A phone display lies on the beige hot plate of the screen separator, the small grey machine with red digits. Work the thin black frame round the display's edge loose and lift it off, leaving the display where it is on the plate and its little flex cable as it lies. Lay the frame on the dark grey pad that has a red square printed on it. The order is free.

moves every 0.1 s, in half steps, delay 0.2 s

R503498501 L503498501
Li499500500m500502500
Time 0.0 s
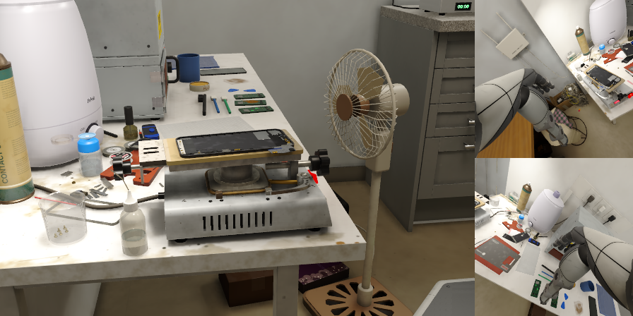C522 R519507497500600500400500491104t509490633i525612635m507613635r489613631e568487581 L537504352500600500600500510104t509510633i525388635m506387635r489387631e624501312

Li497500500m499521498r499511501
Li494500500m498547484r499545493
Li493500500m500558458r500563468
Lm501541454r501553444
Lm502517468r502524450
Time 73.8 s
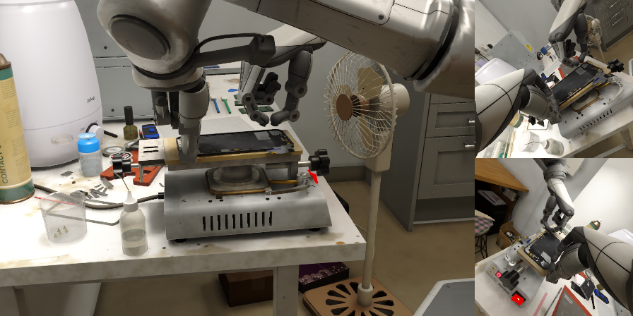C522 R511555407484599494408483464000t518542622i520560624m507547580r489543571e546517509 L486556385499598517508517402000t518458624i520447625m507451568r489453560e571524357

Rt500502500i500498499 Lt504463473
Rt501504499i501496498m500500498r500500498 Lt504463473
Ri501495498m500500497r500500497 Lt504463473
Rm500500496r500500497 Lt504463473
Rm500500497r500500497 Lt504463473
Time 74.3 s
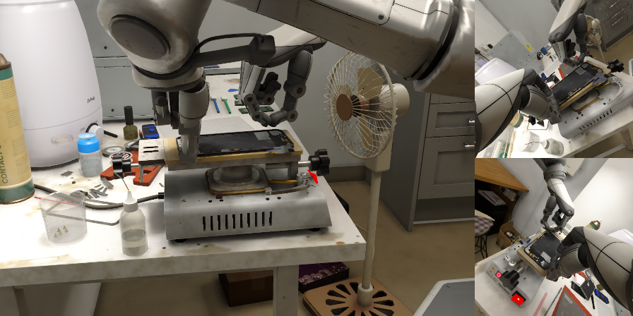C522 R511555407484599494408483464000t519544623i520557624m507547579r489543570e546517509 L486556385499598517508517402000t518458624i520447625m507451568r489453560e571524357

Rm500500497r500501498 Lt504463473
Ri501497498r500501498 Lt504463473
Lt504463473
Rt501503499 Lt504463473
Ri500497498m500501500 Lt504463473
Lt504463473
Lt504463473
Lt504463473
Rt501502498 Lt504463473
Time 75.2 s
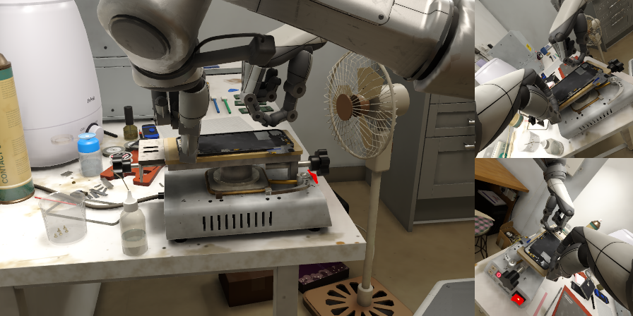C522 R511555407484599494408483464000t519544622i520557624m507548574r489544566e546517509 L486556385499598517508517402000t518458624i520447625m507451568r489453560e571524357

Lt504463473
Lt504463473
Ri501498499 Lt504463473
Lt504463473
Rt500502500 Lt504463473
Rm500500499 Lt504463473
Lt504463473
Lt504463473
Lt504463473
Lt504463473
Lt504463473
Lt504463473
Lt504463473
R503500503 Lt504463473
R503502503 Lt504463473
R501504502 Lt504463473
R501504502 Lt504463473
R503504501 Lt504463473
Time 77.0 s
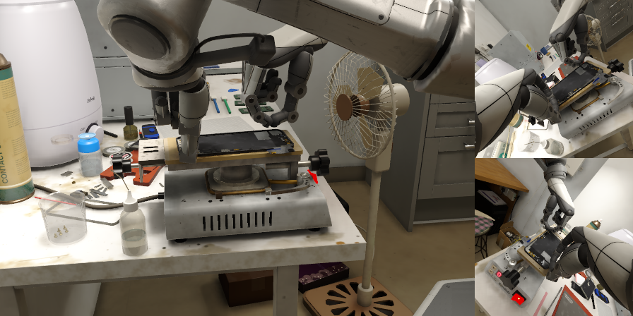C522 R511555407484599494408483464000t519544622i520557624m507548573r489544566e546517509 L486556385499598517508517402000t518458624i520447625m507451568r489453560e571524357

R503502503 Lt504463473
Lt504463473
Lt504463473
R501500502t500501499 Lt504463473
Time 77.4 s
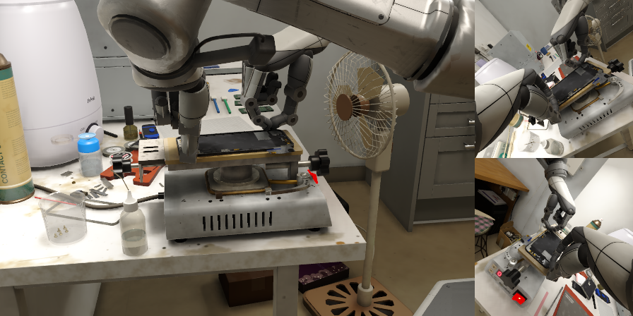C522 R511556407484599494408483464000t519544622i520557624m507548573r489544566e546518509 L486556385499598517508517402000t518458624i520447625m507451568r489453560e571524357

Lt504463473
Lt504463473
R496500502 Lt504463473
R494500501t501505499i501495497r500500499 Lt504463473
R489502500i500494497m500500498r500501497 Lt504463473
R489502500t501506499m500500497 Lt504463473
R489500500m500500497r500501497 Lt504463473
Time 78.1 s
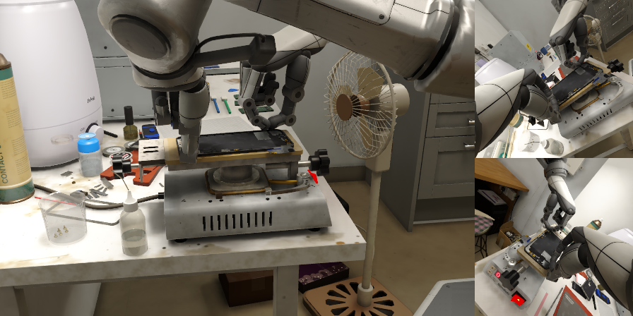C522 R510556407484599494408483464000t519544621i521556623m507548573r489545565e546518509 L486556385499598517508517402000t518458624i520447625m507451568r489453560e571524357

R487500501m500500497r500501498 Lt504463473
R487500501m500501498r500501498 Lt504463473
R489500500t500506498i501493497m500501498 Lt504463473
R489502500t501503500i501497499m500501500r499500500 Lt504463473
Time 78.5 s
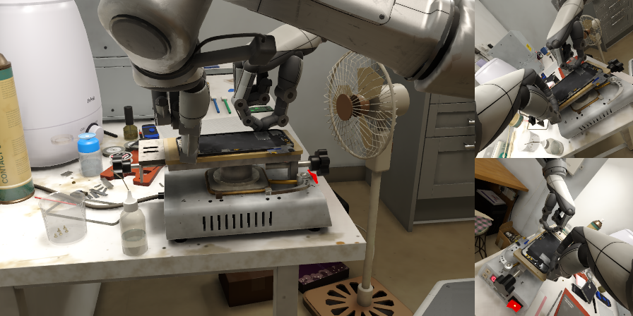C522 R508556406485599494408483464000t519544622i520556623m507548569r489546561e546518508 L486556385499598517508517402000t518458624i520447625m507451568r489453560e571524357

R487500501t501502500m500499502r500499502 Lt504463473
R487500501t501504499i501496498m500499504r500499503 Lt504463473
R487502501t501506498i501494497m500499502r500499502 Lt504463473
R487502501m500500499r500500499 Lt504463473
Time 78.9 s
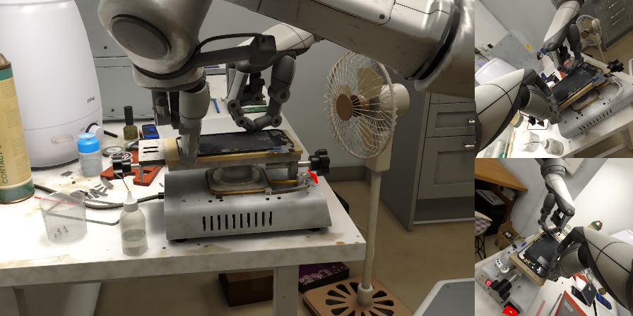C522 R505556405485599494408483464000t519544622i520556624m507548570r489546562e547517507 L486556385499598517508517402000t518458624i520447625m507451568r489453560e571524357

R487502501t501507498i501493497r500501498 Lt504463473
R488500503m500501498r500501498e499496494 Lt504463473
R488500503t501507498m500501498e499496494 Lt504463473
R487502501t501506498e501498497 Lt504463473
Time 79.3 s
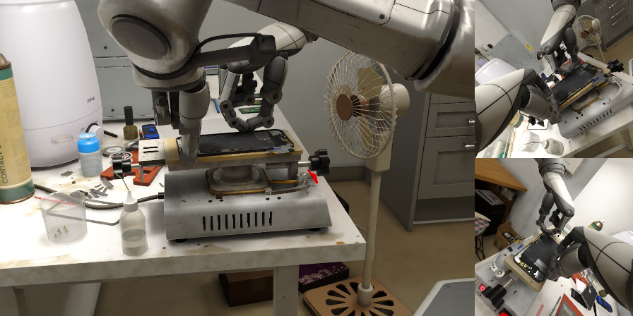C522 R503556405485599494408483464000t519544622i520556624m507548570r489546562e547517507 L486556385499598517508517402000t518458624i520447625m507451568r489453560e571524357

R489502500r500500499 Lt504463473
R489502500 Lt504463473
R490502502 Lt504463473
R493500503 Lt504463473
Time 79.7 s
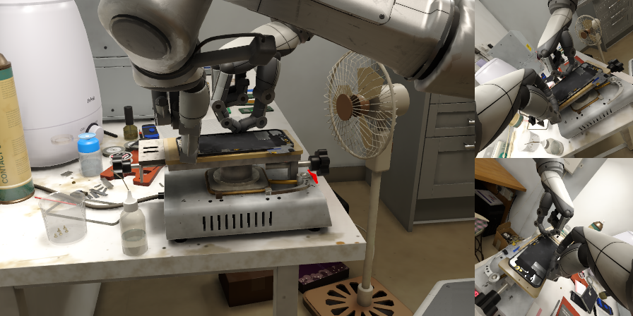C522 R500556405484599494408483464000t519544622i520555624m507549568r489546561e546516506 L486556385499598517508517402000t518458624i520447625m507451568r489453560e571524357

Lt504463473
Lt504463473
Lt504463473
Lt504463473
R500500500 Lt504463473
R501498497 Lt504463473
R503498492 Lt504463473
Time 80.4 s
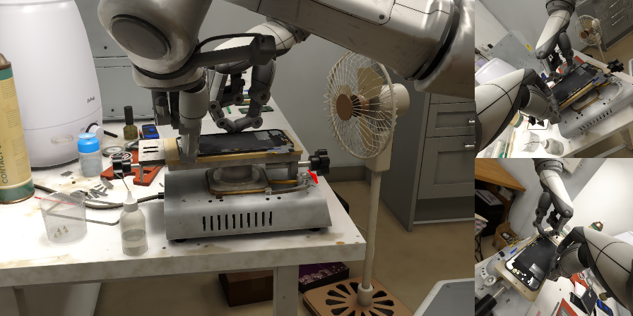C522 R499556405484599494408483464000t519544622i520555624m507549568r489546560e547516506 L486556385499598517508517402000t518458624i520447625m507451568r489453560e571524357

R505498491 Lt504463473
R504500494 Lt504463473
R501502502t501507498 Lt504463473
R502504504t501507498 Lt504463473
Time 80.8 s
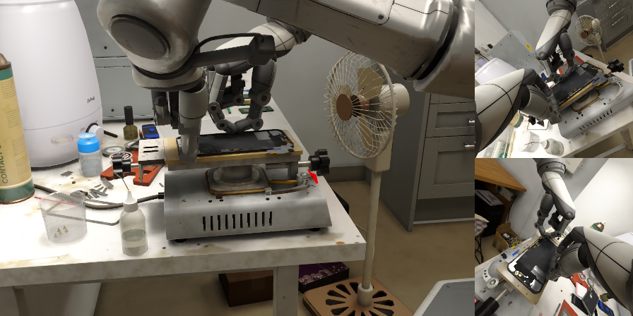C522 R499556403485599494408483464000t519544622i520556624m507549568r489546560e547516504 L486556385499598517508517402000t518458624i520447625m507451568r489453560e571524357

R502504504t501506498 Lt504463473
Lt504463473
Lt504463473
Rt500504499i500496498 Lt504463473
Rt500502499i500497498m500499502r500500502 Lt504463473
Ri500498498m500499503r500499503 Lt504463473
R500504504m500499504r500499504 Lt504463473
R501504506 Lt504463473
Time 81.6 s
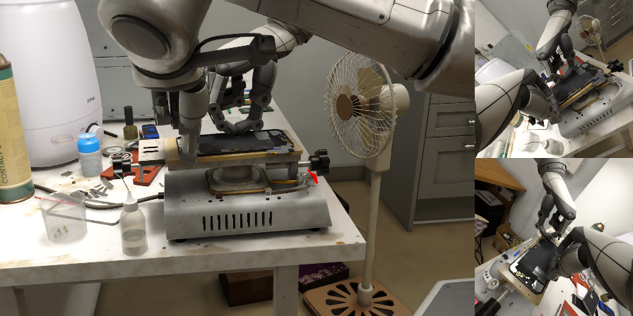C522 R499556403484599494408483464000t519545622i520556624m507548568r489546561e547516504 L486556385499598517508517402000t518458624i520447625m507451568r489453560e571524357

Rt501504499i502495497 Lt504463473
R500504509m500501499r500500498 Lt504463473
Rm500501498r500501497 Lt504463473
R500502509m500500497 Lt504463473
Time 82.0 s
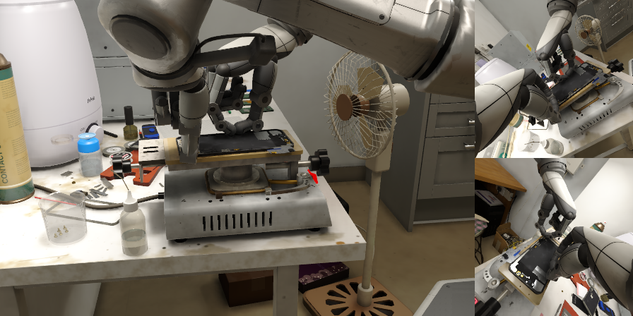C522 R499557403484599494408483464000t519545621i520557623m507547572r489545564e547516504 L486556385499598517508517402000t518458624i520447625m507451568r489453560e571524357

Rt500502499m500500497r500501498 Lt504463473
Rt500499500i500498499 Lt504463473
Rm500500501r500499501 Lt504463473
Rt500499501i500499499m500500503r500499503 Lt504463473
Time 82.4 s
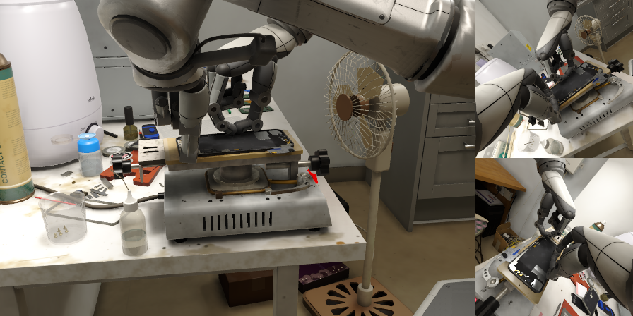C522 R499557403484599494408483464000t519546620i521557623m507548568r489546561e547516505 L486556385499598517508517402000t518458624i520447625m507451568r489453560e571524357

Rt500502500i500496498 Lt504463473
R501502506m499500500r500501500 Lt504463473
Rm500500498r500501498 Lt504463473
R499502507 Lt504463473
Rt500501500m500501498r500500498 Lt504463473
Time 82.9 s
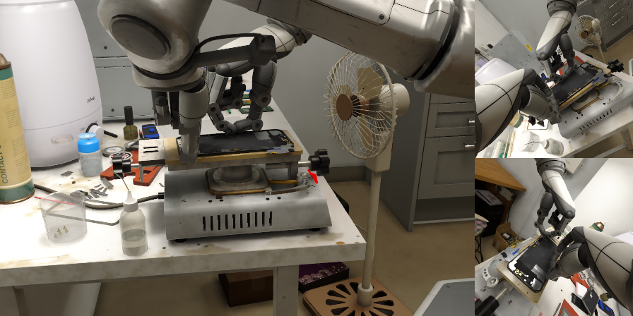C522 R499557404484599494408483464000t519546620i521557623m507548570r489546562e547516505 L486556385499598517508517402000t518458624i520447625m507451568r489453560e571524357

Lt504463473
R501502506t500502500 Lt504463473
Ri500495498 Lt504463473
Rt500503500 Lt504463473
Ri500494498 Lt504463473
R505504506t501504500 Lt504463473
R510504508i501493497 Lt504463473
R513504509 Lt504463473
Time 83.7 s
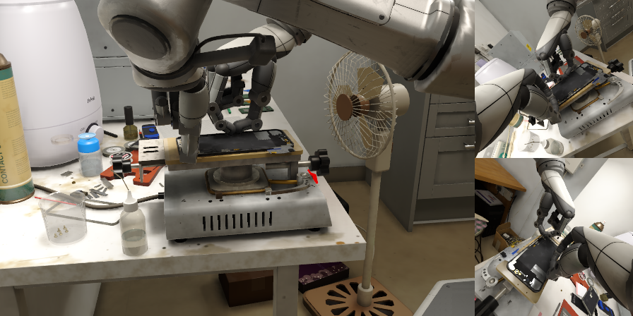C522 R499556404484599493408483464000t519546621i520557624m507549568r489546560e547516505 L486556385499598517508517402000t518458624i520447625m507451568r489453560e571524357

R513504509 L505500502t504463473
R513504509 Lt504463473
R515504509t500504499i501490496 Lt504463473
R515504509t500504499 Lt504463473
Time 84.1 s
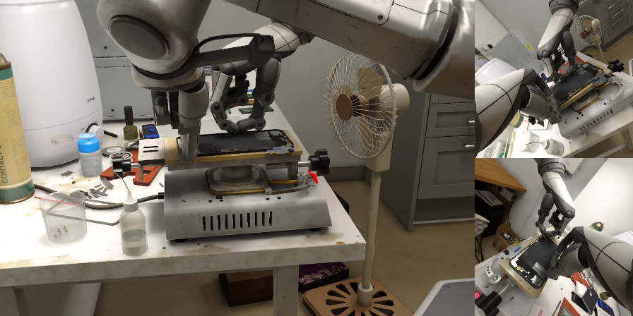C522 R501556404484598493408483464000t519547621i520559624m507549568r489546560e547517506 L486556385499598517508518402000t518458624i520447625m507451568r489453560e571524357

R515504509t500504499 Lt504463473
R515504509t500504499 Lt504463473
R514506507t500503499 Lt504463473
R510506507 Lt504463473
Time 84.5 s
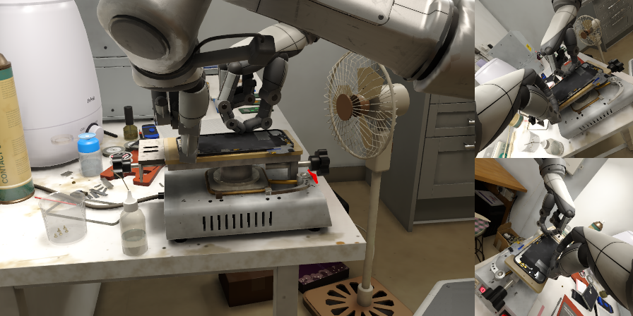C522 R503556404484598493408483464000t519547621i520559625m507549568r489546560e547517507 L486556385499598517508518402000t518458624i520447625m507451568r489453560e571524357

Lt504463473
Lt504463473
Lt504463473
Lt504463473
R508506507 Lt504463473
R512506508 Lt504463473
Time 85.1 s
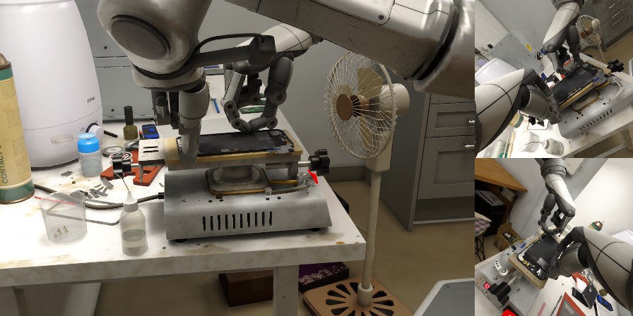C522 R505556405484598493408483464000t519547622i520559625m507549568r489546560e547517507 L486556385499598517508518402000t518458624i520447625m507451568r489453560e571524357

R515506509 Lt504463473
R515506509 Lt504463473
R514506507 Lt504463473
R514506507 Lt504463473
